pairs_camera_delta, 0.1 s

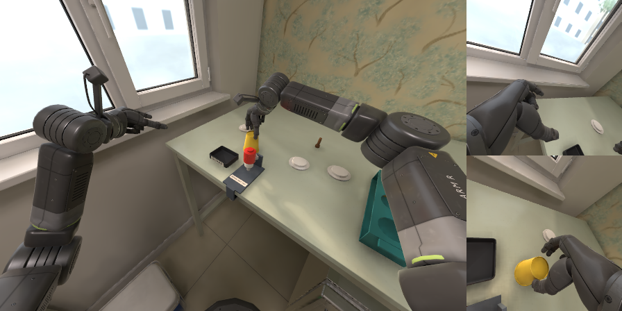R 80 -100 647, 0 77 63, -21 -62 76, 62, tips 15 8 124, 24 85 125, 6 85 125, -10 40 66, -21 39 60. L -247 -108 489, 58 -2 82, 74 43 -52, 56, tips 15 2 124, 15 -95 126, 6 -43 75, -10 -40 66, -21 -39 59. Base. Head -8 38. Camera 1426, 0 -77 -63

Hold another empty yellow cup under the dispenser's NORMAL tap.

R: position x=+0 y=+19 z=+14 grip=-1 thumb thumb_x=+0 thumb_y=+0 thumb_z=+0 index index_x=+0 index_y=+1 index_z=+0 middle middle_x=+0 middle_y=+0 middle_z=+0 ring ring_x=+0 ring_y=+0 ring_z=+0 little little_x=+0 little_y=+0 little_z=+1 | L: position x=+0 y=+0 z=+0 rotation rx=+0.1 ry=+0.0 rz=+0.0 grip=+1 thumb thumb_x=+0 thumb_y=+0 thumb_z=+0 index index_x=+0 index_y=-1 index_z=+0 middle middle_x=+0 middle_y=+0 middle_z=+0 ring ring_x=+0 ring_y=+0 ring_z=+0 little little_x=-1 little_y=+0 little_z=+0 | base forward=+0 left=+0 turn_left=+0.0 | head pan=+0.1 tilt=+0.0
